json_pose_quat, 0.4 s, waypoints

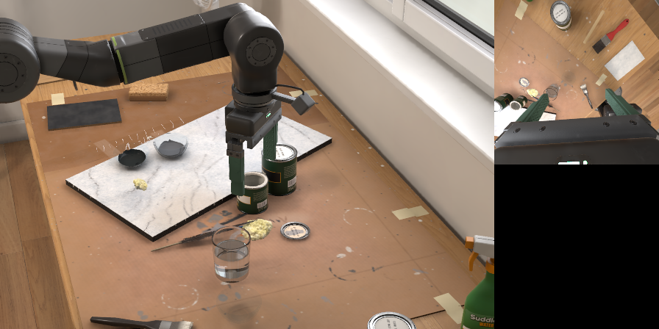R 505 321 383, 0 0 -100, 0 -100 0, 110. Camera 1001 -708 1098, -38 76 -53, 90 44 -1
{"arm": {"position": [0.505, 0.321, 0.383], "rotation": [0.001, 1.000, 0.000, 0.000], "gripper": 0.110}}

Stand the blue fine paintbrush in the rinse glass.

{"arm": {"position": [0.478, 0.362, 0.364], "rotation": [0.002, 0.999, 0.054, -0.001], "gripper": 0.058}}
